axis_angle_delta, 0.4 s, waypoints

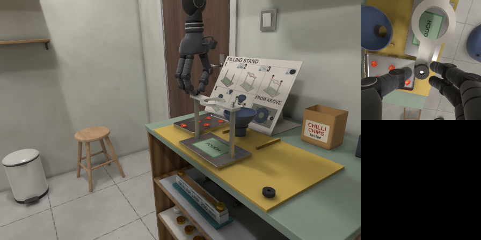R 910 -152 210, 0 1 -100, -98 22 0, 32, tips 0 -28 177, 15 26 178, -15 27 178. Base. Camera 232 -606 386, 74 58 -34, 60 -80 -5

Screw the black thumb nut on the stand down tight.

position: 0.0 0.0 0.1; rotation: 0.00 -0.01 1.00 48.3; gripper: 3.2; thumb: 0.0 0.1 0.0; index: 0.0 -0.1 0.0; middle: 0.0 0.0 0.0
base: 0.0 0.0 0.0
